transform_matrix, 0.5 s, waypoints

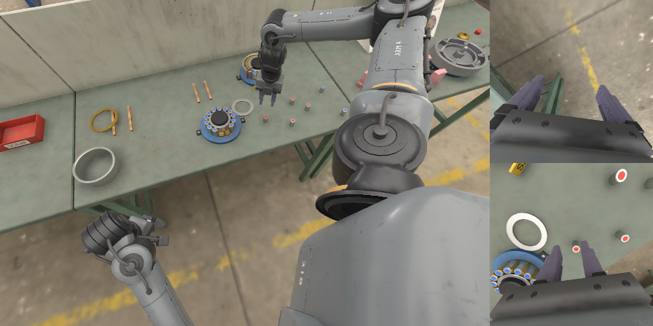R 260 -650 94, 0 0 -100, -100 -6 0, 36. L 462 -35 85, 0 0 -100, 0 100 0, 94. Base. Head -73 64. Camera 178 -59 736, 12 -42 -90, -96 -29 0
right matrix: 0.058 -0.998 0.000 0.260 -0.998 -0.058 -0.003 -0.650 0.003 0.001 -1.000 0.094; gripper: 0.036
left matrix: -1.000 0.000 0.000 0.462 0.000 1.000 -0.001 -0.035 0.000 -0.001 -1.000 0.085; gripper: 0.094
base: 0.000 0.000 0.000
head: -1.281 1.118

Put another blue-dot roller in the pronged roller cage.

right matrix: 0.203 -0.979 0.002 0.120 -0.979 -0.203 -0.004 -0.786 0.004 -0.001 -1.000 0.094
left matrix: -1.000 0.000 0.000 0.462 0.000 1.000 0.000 -0.035 0.000 0.000 -1.000 0.085
